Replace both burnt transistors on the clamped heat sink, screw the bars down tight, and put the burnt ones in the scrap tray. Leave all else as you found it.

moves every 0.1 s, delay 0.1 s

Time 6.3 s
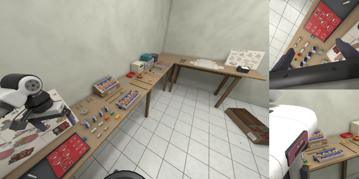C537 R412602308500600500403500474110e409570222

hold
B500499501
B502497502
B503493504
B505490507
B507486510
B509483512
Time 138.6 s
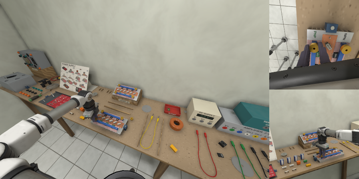C537 R425652352500600500517500599022e407577265

R500500500500556500500
R500500500500556500500
R500500499500555500500
R500500499500555500500
R500500499500556500500
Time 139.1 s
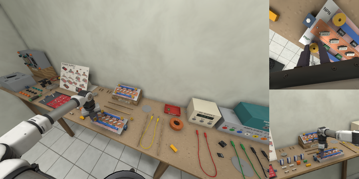C537 R425652352500600500591500541022e407578265

R500500499500556500500
R500500499500556500500
R500500499500556500500e499507498
R499500499500556500500
R499500499500556500500
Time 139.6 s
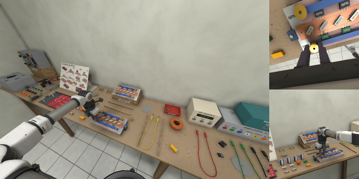C537 R425652352500600500585499447022e407580265

R499500499500556500500
R499500500500555500500
R499500500500555500500
R499500500500556500500
R499500500500556500500
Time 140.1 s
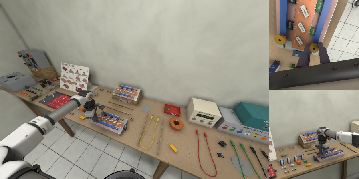C537 R425652352500600499503499400022e407581265

R499500500500556500500
R499500500500556500500
R499500500500556500500
R499500500500555500500
R499500501500555500500
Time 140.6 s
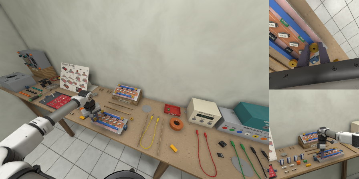C537 R425652352500600500418500442022e407582265

R499500501500552500510
R499500501501534500500
R499500501501514500500
R500500501500503500500
R500500500
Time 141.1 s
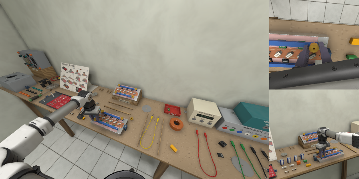C537 R425652352500600501400500507032e407582264

hold
hold
hold
R500500500500478500500
R500500500500456500500
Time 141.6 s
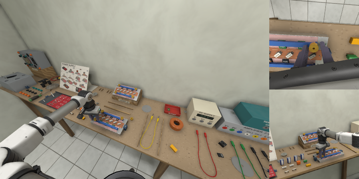C537 R425652352500600500400500506032e407582264

R501500500500445500500e500501500
R501500500500444500500
R500500500500444500500
R500500500500444500500
R500500500500444500500
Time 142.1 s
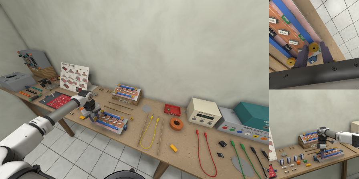C537 R425651352500600500438499422032e407582265

R500500500500444500500
R500500500500444500500e500500500
R500500500500445500500
R500500500500445500500
R500500500501444500500
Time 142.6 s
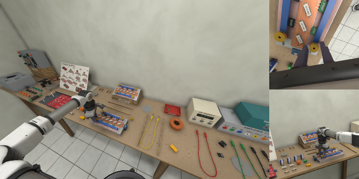C537 R425652352500600499530499405032e407581265

R500500500501444500500
R500500500500444500500
R500500500500444500500e500500500
R500500500500444500500
R500500500500444500500
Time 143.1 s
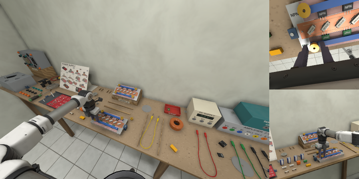C537 R425651352500600500596500472032e407580265

R500500500500444500500
R500500500500444500500
R500500500500445500500
R500500500500445500500
R500500500501444500500e500499500
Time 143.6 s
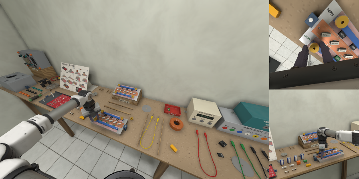C537 R425651352500600500577500564032e407578265

R500500500501444500500
R500500500500444500500
R500500500500444500500
R500500500500444500500
R500500500500444500500
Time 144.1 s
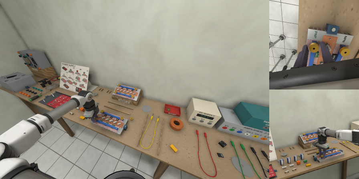C537 R425652352500600500489500599032e407576265

R500500500500448500500
R500500500500466500500
hold
hold
R500500500500500500468
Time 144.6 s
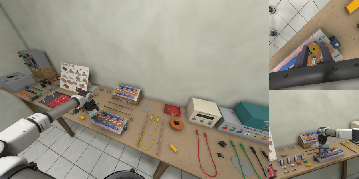C537 R425652352500600500435500576032e408574265

hold
hold
hold
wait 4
R500500500500522500500e499506499
R500500500500544500500
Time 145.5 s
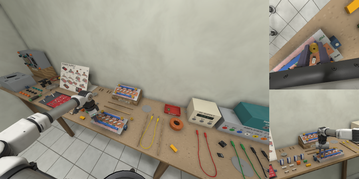C537 R425652352500600500435500576022e408574265

R500500500500555500500
R500500500500555500500
R500500500500556500500
R500500500500556500500
R500500500500556500500
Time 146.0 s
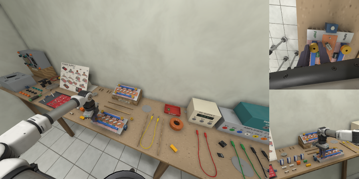C537 R425652352500600500516500599022e407577265

R500500500500556500500
R500500500500556500500
R500500499500556500500
R500500499500556500500
R500500499500556500500
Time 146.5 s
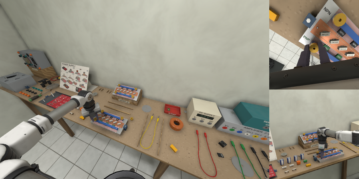C537 R425652352501600500591499541022e407579265

R500500499500556500500
R500500499500556501500
R500500499500556501500
R499500499500556500500e499507498
R499500499500556500500
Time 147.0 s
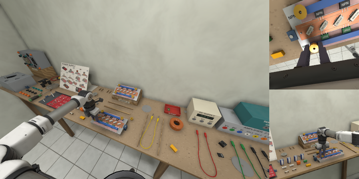C537 R425652352500600500585500447022e407580265

R499500499500555501500
R499500500500555501500
R499500500500556501500
R499500500500556500500
R499500500500556500500
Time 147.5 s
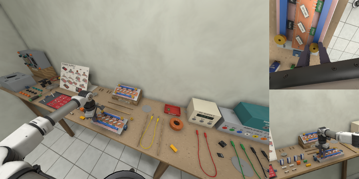C537 R425652352500600500503500400022e407582265

R499500500500556501500
R499500500500556501500
R499500500500556501500
R499500500500556500500
R499500501500556500500
